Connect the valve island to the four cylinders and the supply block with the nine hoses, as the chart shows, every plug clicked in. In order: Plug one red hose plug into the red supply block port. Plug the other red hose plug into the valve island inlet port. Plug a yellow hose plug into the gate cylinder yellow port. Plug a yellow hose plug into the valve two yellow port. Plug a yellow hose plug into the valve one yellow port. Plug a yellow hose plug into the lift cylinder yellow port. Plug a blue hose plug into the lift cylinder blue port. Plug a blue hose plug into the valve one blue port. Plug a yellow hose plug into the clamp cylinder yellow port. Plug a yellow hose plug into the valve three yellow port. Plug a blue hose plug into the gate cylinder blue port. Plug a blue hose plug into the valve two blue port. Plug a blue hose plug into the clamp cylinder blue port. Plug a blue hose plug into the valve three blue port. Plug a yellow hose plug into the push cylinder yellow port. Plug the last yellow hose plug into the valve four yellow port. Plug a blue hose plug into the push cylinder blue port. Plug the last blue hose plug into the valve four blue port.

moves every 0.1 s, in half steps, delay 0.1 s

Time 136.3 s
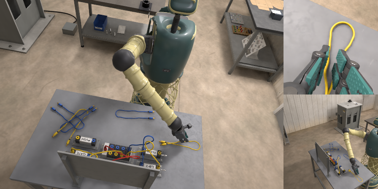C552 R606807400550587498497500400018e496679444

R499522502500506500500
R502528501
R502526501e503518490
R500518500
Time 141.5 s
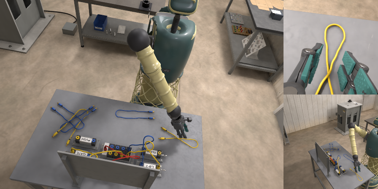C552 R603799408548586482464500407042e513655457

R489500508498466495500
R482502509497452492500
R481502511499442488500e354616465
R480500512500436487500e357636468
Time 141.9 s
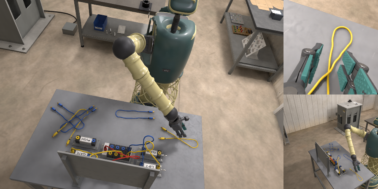C552 R601800410555583498497500400042e488672450

R476500512502434487500e378644472
R473502509502432487500
R473504509505432487500
R477504511506432487500
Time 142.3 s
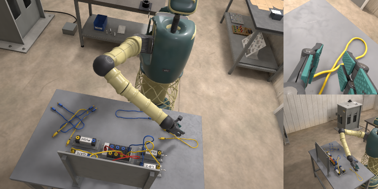C552 R596800412557579524541499409042e470694446

R478502512508432488500e502584474
R480502512509432491500e524572470
R481504511511432492500
R481504511512432495500
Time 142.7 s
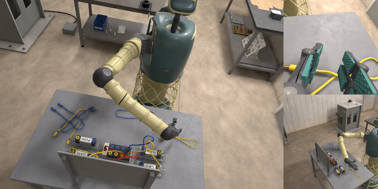C552 R590801415539571558583499445042e472715439

R481502511513432496500e568534467
R484502510513432497500e577530467
R484504510512432499500e583526468
R483504512513430502500e582516474
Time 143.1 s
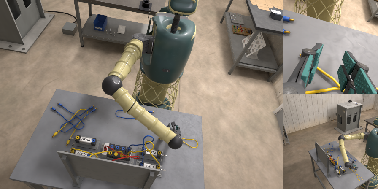C552 R585801417507564576600499492042e486721433

R483502512513430502500e588506477
R483504512513430505500e603474482
R485504512513432506500e619438491
R487502512510432507500e630418500
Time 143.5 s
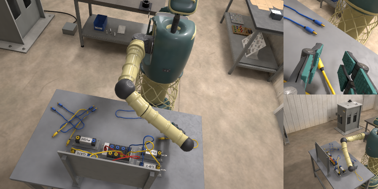C552 R581802419466557575591499541042e507716429

R486502511509432509500e629416511
R486502511506440510500e621422518
R488502510505450507500e605430524
R492500507504462506500e587444524
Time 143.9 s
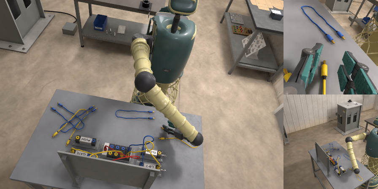C552 R578803421434550557565499576042e532700433

R494500504502472505500e570456522
R499500502501484503500e551466519
R500500500e531478514
R500498500
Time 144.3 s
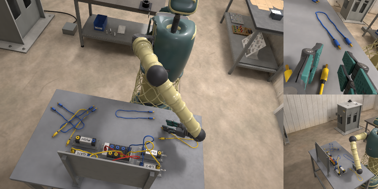C552 R577803421426547548555500584042e543693436

hold
hold
hold
R500500500500498500500
R499502502500500500486
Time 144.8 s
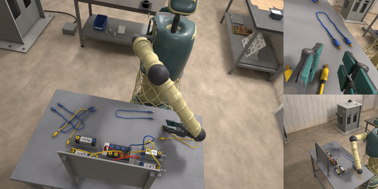C552 R577803421426547548554500584042e543693437

R499516502
R502530501500504500500
R503536499
R503534499
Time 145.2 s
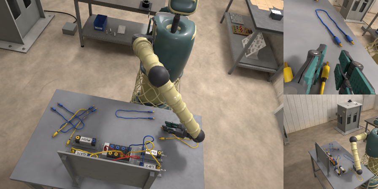C552 R577807422427547549556500583028e544695436

R500526500
R499520502
R499514502
R502508501
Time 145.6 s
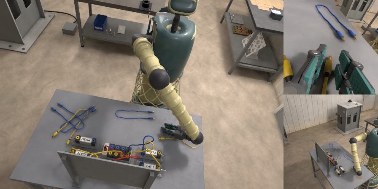C552 R577813422427547549556500583028e546700434

hold
hold
R500502500500500500479
Re496504498
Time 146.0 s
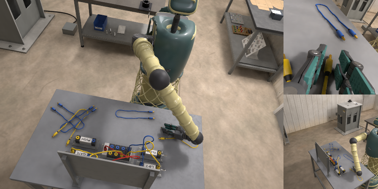C552 R577813421427547549556500583026e546700434

R502502501
hold
hold
hold
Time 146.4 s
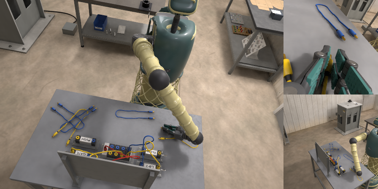C552 R577813421427547549556500583014e546700434

R500468500
R498438495496500494500e474450512
R487434473483502476500e431426517
R472450453471504456500e391418521
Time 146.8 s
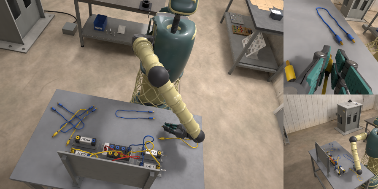C552 R577803419431555546556500583014e539691437

R466466438464504446500e366424526
R468474435462504443500e352438531
R471474434460504442500e345452536
R469470433457504443500e342462543
